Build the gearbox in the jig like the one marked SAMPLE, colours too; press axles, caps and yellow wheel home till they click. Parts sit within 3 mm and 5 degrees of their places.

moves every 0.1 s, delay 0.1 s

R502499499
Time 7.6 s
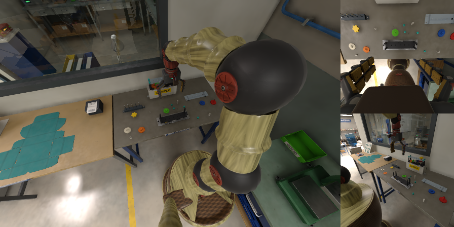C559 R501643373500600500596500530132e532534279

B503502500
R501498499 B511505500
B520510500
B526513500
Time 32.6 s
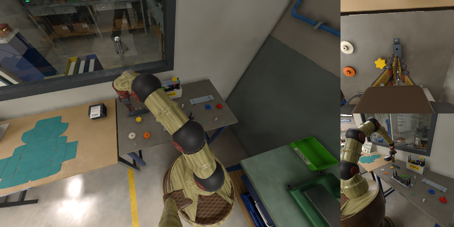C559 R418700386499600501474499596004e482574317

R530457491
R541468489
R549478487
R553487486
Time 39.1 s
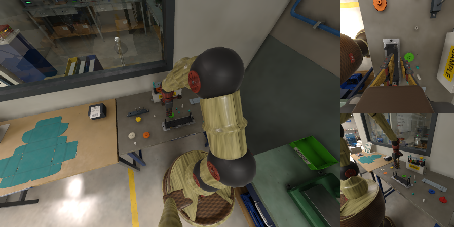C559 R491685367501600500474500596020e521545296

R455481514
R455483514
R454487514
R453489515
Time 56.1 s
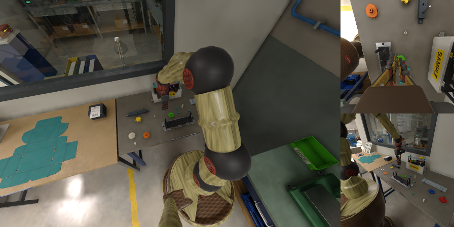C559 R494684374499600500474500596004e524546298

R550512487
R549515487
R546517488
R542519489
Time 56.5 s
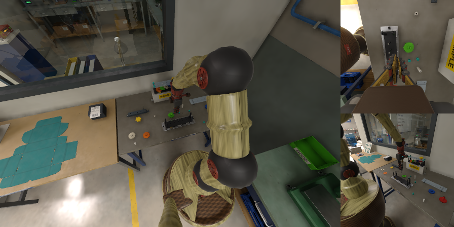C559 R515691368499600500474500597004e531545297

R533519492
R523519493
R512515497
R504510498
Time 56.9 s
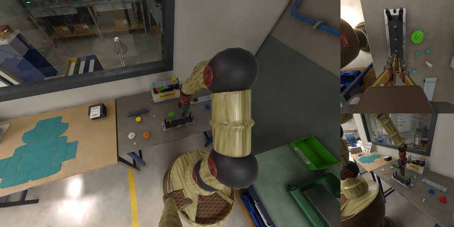C559 R525699366500600500474500596004e534548300

R501504499
hold
hold
R501499499
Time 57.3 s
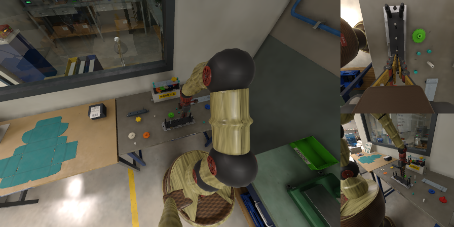C559 R525700366500600500474500597004e534548301

hold
hold
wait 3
R500502499
R500507499
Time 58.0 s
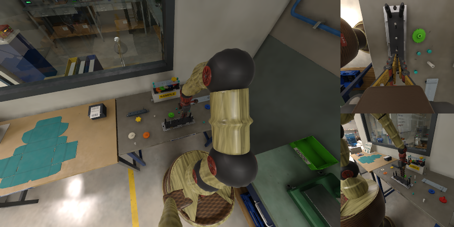C559 R525701366500600500474500597004e534549301

R501509499
R501509500
R501508500
R500507499
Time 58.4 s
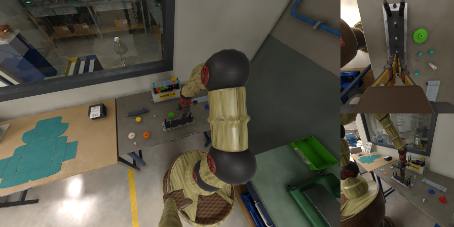C559 R525706366500600500474500597004e533551304

R500506498
R501506499
R501505500
R501505499
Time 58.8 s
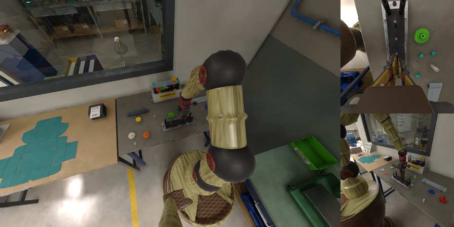C559 R525708366500600500474500597004e533552306

R501506499
hold
R501501499
R501503498
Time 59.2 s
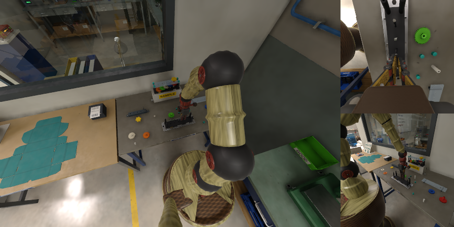C559 R525710366500600500474500597004e533553308

R501504498
R501505499
hold
R501505499
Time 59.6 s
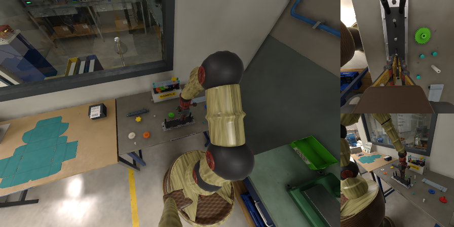C559 R525710366500600500474500597004e533554309

hold
hold
R501502499
R501500499500500501514
hold
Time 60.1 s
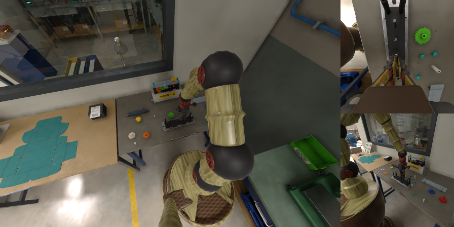C559 R525710366500600500474500597004e533553308

hold
hold
hold
R501499499
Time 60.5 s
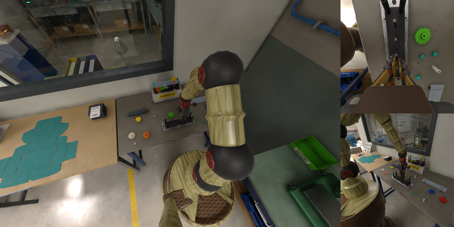C559 R525711366500600500474500597013e533554308

hold
hold
R501497499
R501489499
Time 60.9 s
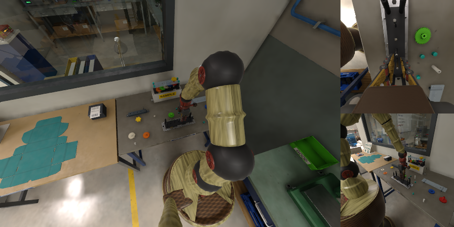C559 R525710365500600500474500597020e533553308

R500479499
R500467499
R500460499
R494459501
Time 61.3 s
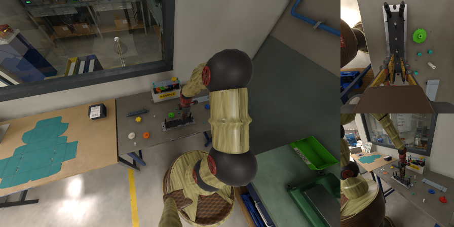C559 R525696366500600501474499597020e534547299

R485463504
R472468508
R461473512
R455478514
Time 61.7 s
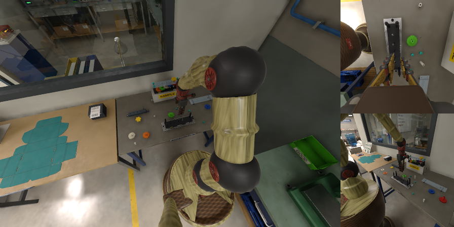C559 R511683370500600501474500597020e531543294

R453482514
R452486514
R452489514
R452493514
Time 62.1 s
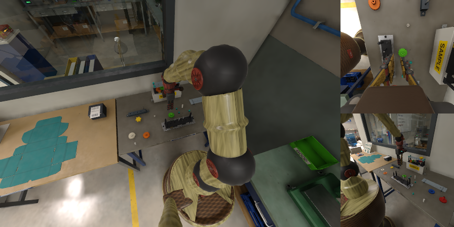C559 R493678376500600500474500597020e524545297

R451495514
R451498514
R451501515
R452505515
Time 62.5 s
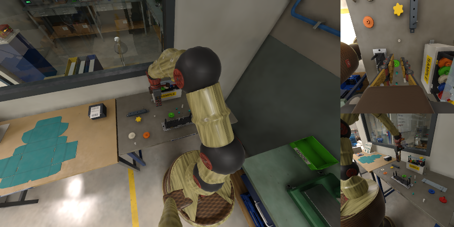C559 R472678382500600500474500597020e513550305

R452509515
R454514514
R456519513
R461527512501500501500
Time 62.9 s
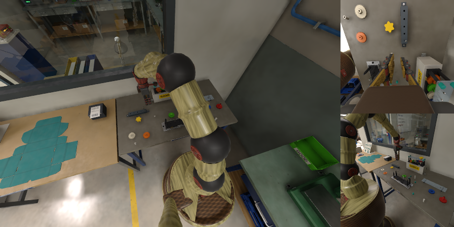C559 R451684389500600499474501597020e501559314

R467534510
R478541506
R488543504
R497539501
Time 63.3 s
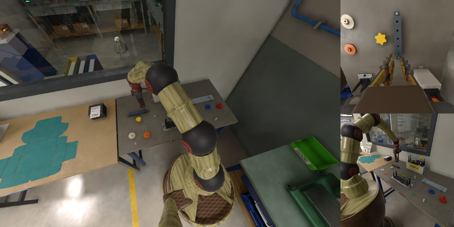C559 R440703392501600500474501597020e492572321

R501531500
R502520499
R502512499
R502505500
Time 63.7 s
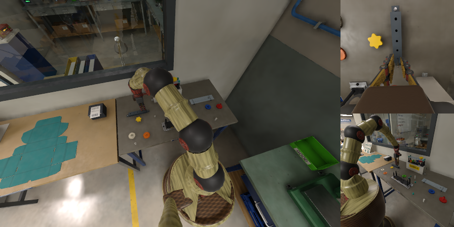C559 R440711392500600500474500597020e490577324

R502501499500500500500
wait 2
R501498500
R501497500500500500480
hold
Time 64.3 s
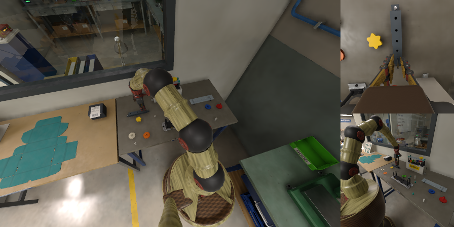C559 R440712392500600500474500597020e490577324

hold
hold
hold
hold
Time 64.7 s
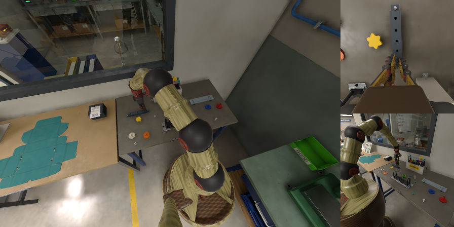C559 R440712392500600500474500597005e490577324

hold
hold
hold
hold
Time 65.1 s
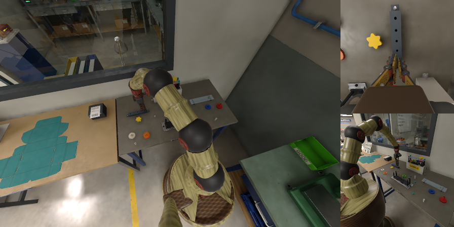C559 R440712392500600500474500597004e490577324

R502488499
R503476499
R507465498
R514460495
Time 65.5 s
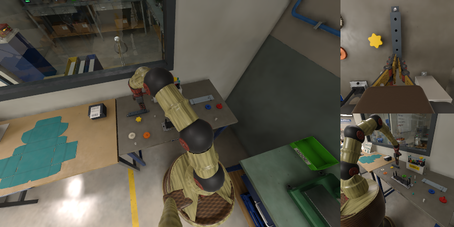C559 R441705392500600500474500597004e493572321

R527461492
R539466490
R548474488
R551480487
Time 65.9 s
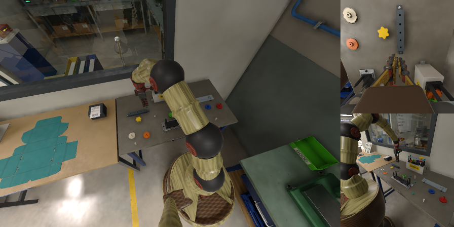C559 R453690389499600501474499597004e504560314

R552486487
R553489486
R554493486
R554494486
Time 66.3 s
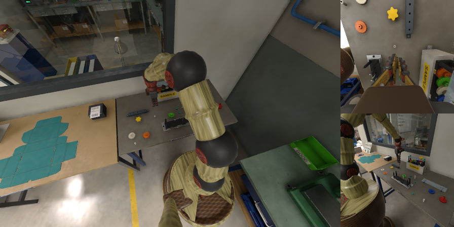C559 R475685383499600501474499597004e515551306

R555497486
R555499486
R554502486
R554504486
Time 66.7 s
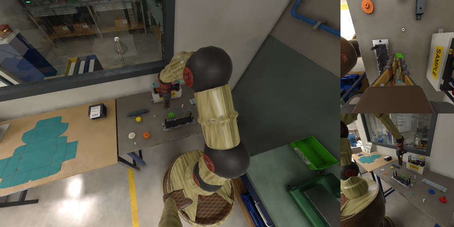C559 R501685377499600500474499597004e526546300

R554507487
R553510487
R550515487
R546519488
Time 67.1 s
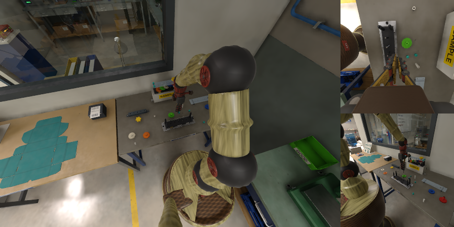C559 R520688372499600500474500597004e534545297

R536521491
R524522494
R512518497
R505512498
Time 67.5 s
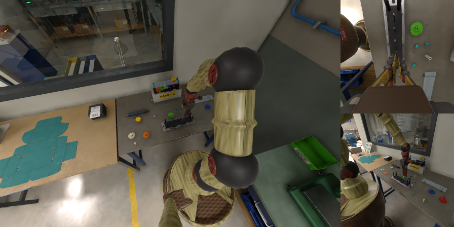C559 R534699369500600500474500597004e537548301

R501505498500500500500
R500501498
hold
hold
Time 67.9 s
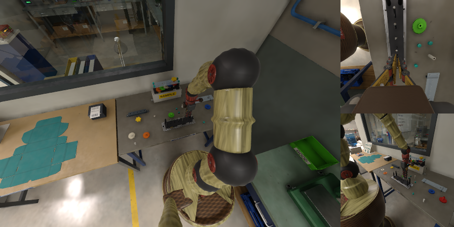C559 R534700368500600500474500597004e537549302

hold
hold
R500499500
hold
hold
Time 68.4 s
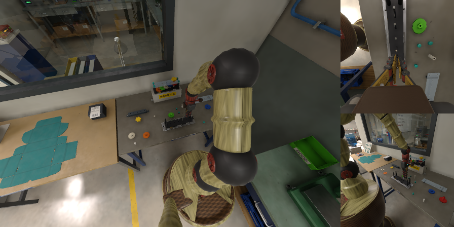C559 R534701368500600500474500597004e537549303

R500498499
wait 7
R500501499
R500505499
R500508499
R501508499
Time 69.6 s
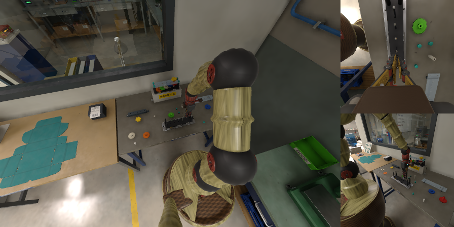C559 R534703368500600500474500597004e537550304

R501508499
R501508499
R500507499
R500505499
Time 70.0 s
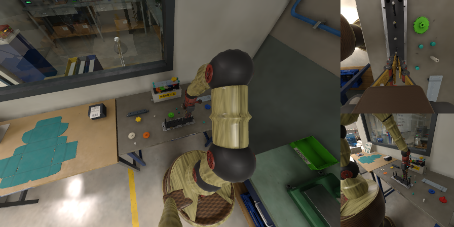C559 R534707368500600500474500597004e537552307

R500505499
R500505499
R500506499
hold
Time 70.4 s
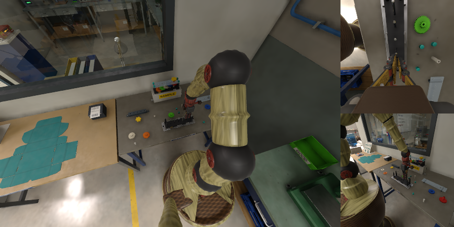C559 R534709369500600500474500597004e537553309

R501501500
R501502499
R501503499
R501505499
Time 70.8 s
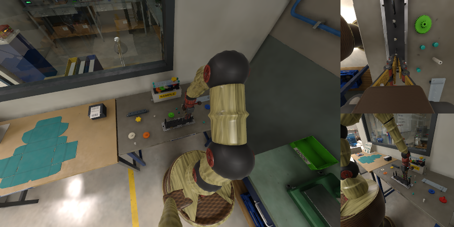C559 R534710369500600500474500597004e537554309

hold
hold
hold
R500502499
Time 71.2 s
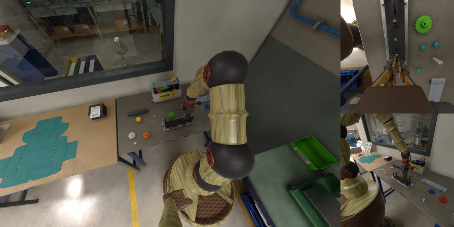C559 R534710369500600500474500597004e537554310

R500500499500500500514
hold
hold
hold
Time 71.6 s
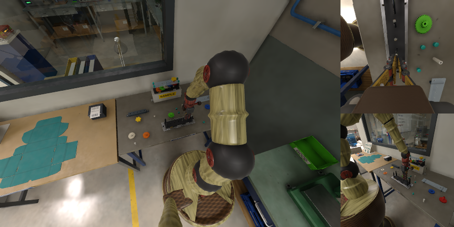C559 R534710368500600500474500597008e537554309

hold
R501498499
hold
hold
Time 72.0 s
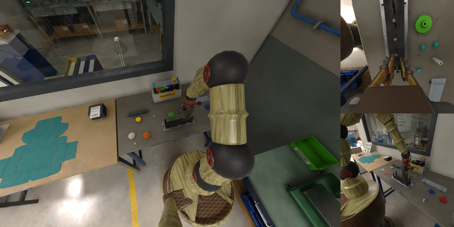C559 R534710368500600500474500597020e537554309

R500497499
R500488499
R500478499
R499468499
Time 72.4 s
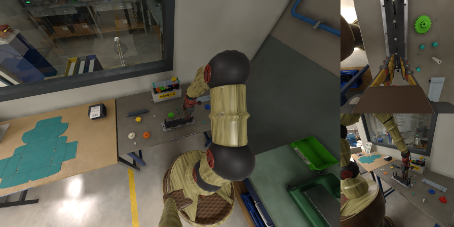C559 R534706368500600500474500597020e537551305

R496464499500500500507
R484468501
R471476505
R458487508
